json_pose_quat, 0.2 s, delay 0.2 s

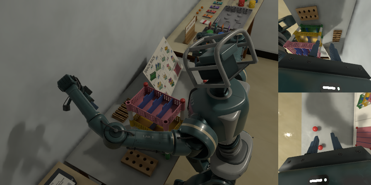R 324 -577 121, -12 37 -92, 95 30 0, 40. L 548 246 418, -12 -35 -93, 95 -32 0, 34. Base. Camera -150 789 1291, 43 -57 -70, -85 -52 -10
{"right": {"position": [0.324, -0.577, 0.121], "rotation": [0.159, -0.580, -0.791, -0.115], "gripper": 0.040}, "left": {"position": [0.548, 0.246, 0.418], "rotation": [0.110, 0.799, 0.571, -0.154], "gripper": 0.034}, "base": [0.000, 0.000, 0.000]}

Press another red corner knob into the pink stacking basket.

{"right": {"position": [0.300, -0.635, 0.085], "rotation": [0.161, -0.549, -0.812, -0.112]}, "left": {"position": [0.548, 0.245, 0.418]}}
